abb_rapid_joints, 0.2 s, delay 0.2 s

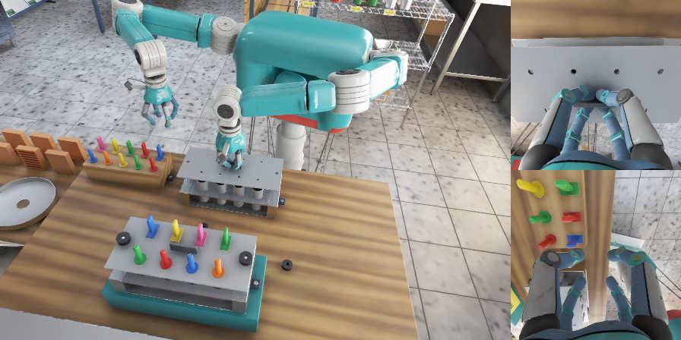R joints 74 88 -63 124 102 -88 -93, 369 -342 185, 0 0 -100, -84 54 0, 46, tips 0 -30 123, 30 0 123, 0 30 123, -30 0 123. L joints 107 11 -90 70 -69 78 44, 423 -79 142, -4 2 -100, 84 -54 -5, 7, tips 0 10 122, 11 0 122, 0 -11 122, -11 0 123. Torso joints 412. Camera 1059 209 810, -67 -23 -70, -36 93 5
T_ROB_R: MoveAbsJ [74.4,87.9,-62.8,124.4,101.5,-88.2,-93.2], vmax, fine, tool0;
T_ROB_R: g_MoveTo 46.2;
T_ROB_R: Set_thumb [0.0,-29.5,122.8];
T_ROB_R: Set_index [29.5,0.0,122.9];
T_ROB_R: Set_middle [0.0,30.1,123.0];
T_ROB_R: Set_ring [-30.3,0.0,122.9];
T_ROB_L: MoveAbsJ [107.4,10.7,-90.0,70.1,-68.9,78.3,44.2], vmax, fine, tool0;
T_ROB_L: g_MoveTo 7.2;
T_ROB_L: Set_thumb [0.0,9.6,122.1];
T_ROB_L: Set_index [11.0,0.0,121.9];
T_ROB_L: Set_middle [0.0,-11.0,122.3];
T_ROB_L: Set_ring [-10.7,0.0,122.5];
Set_torso [412.4];

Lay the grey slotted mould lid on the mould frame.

T_ROB_R: g_MoveTo 46.4;
T_ROB_R: Set_thumb [0.0,-29.8,122.9];
T_ROB_R: Set_index [29.9,0.0,123.0];
T_ROB_R: Set_middle [0.0,29.8,123.0];
T_ROB_R: Set_ring [-30.4,0.0,122.9];
T_ROB_L: MoveAbsJ [106.9,10.3,-90.6,70.0,-69.4,77.7,44.3], vmax, fine, tool0;
T_ROB_L: g_MoveTo 0.0;
T_ROB_L: Set_thumb [0.0,-17.4,101.0];
T_ROB_L: Set_index [-28.0,-1.0,81.9];
T_ROB_L: Set_middle [-1.0,29.0,78.3];
T_ROB_L: Set_ring [29.2,-1.0,78.5];
